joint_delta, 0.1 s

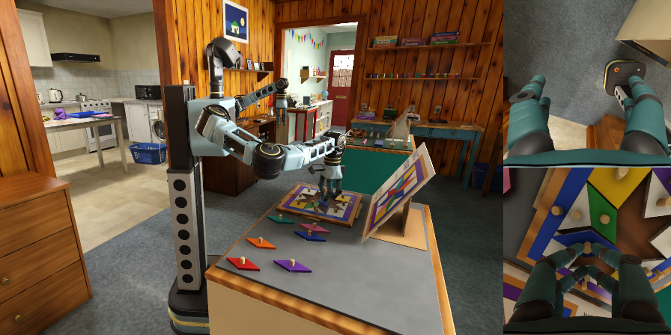R joints 64 41 -65 90 70 -96 -61, 519 -212 69, 0 0 -100, -23 97 0, 7, tips 19 -11 131, 19 12 131, -19 7 129, -19 -6 128. L joints -37 86 63 111 96 -115 109, 355 450 260, 0 0 -100, 0 -100 0, 112, tips 19 66 131, 19 -66 131, -19 -66 131, -19 66 131. Torso joints 645. Base. Camera 274 -1193 504, -6 95 -31, 100 6 0

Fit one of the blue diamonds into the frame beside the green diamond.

R497499499498497503506493t500509497i500486494m500494497r500506497 B500500500
